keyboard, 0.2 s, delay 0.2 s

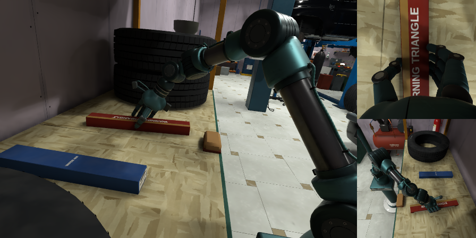R -131 319 794, -51 86 7, 1 -7 100, 55, tips 0 -40 144, 35 29 146, 12 34 147, -12 33 147, -35 32 147. Camera 355, 3 35 94, 100 -10 0

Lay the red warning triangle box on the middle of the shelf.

> a3 r21 s7 x15
